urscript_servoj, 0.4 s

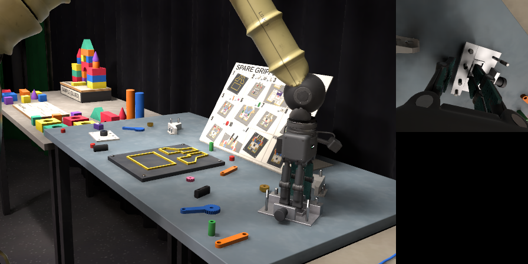R joints 130 10 -33 103 34 -34 15, 649 -575 32, 0 0 -100, -96 -29 0, 41. Torso joints 615. Base. Camera -122 -1125 408, 63 73 -25, 76 -65 2
servoj([2.2670, 0.1820, -0.5675, 1.7896, 0.5920, -0.5932, 0.2540])
rq_move(163)
set_torso([0.615])
set_base([0.000, 0.000, 0.0000])

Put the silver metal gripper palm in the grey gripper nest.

servoj([2.2694, 0.1903, -0.5648, 1.7881, 0.5930, -0.5946, 0.2491])
rq_move(188)
set_base([0.000, 0.000, -0.0001])
